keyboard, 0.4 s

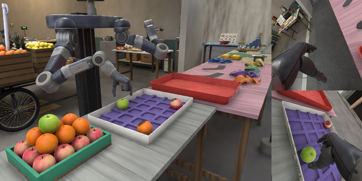R -78 356 1020, 0 100 0, 99 0 15, 54, tips 15 0 125, 15 94 126, 6 44 74, -10 40 66, -22 39 59. L 155 188 1732, 0 100 -1, -32 -1 -95, 96, tips 15 12 123, 21 -106 124, 4 -106 125, -13 -107 122, -28 -104 102. Base. Camera 1257, 0 31 95, 100 1 0

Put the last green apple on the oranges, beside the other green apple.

R> f19 s1 i2 x9 thumb 0 5 1 index 0 -4 0
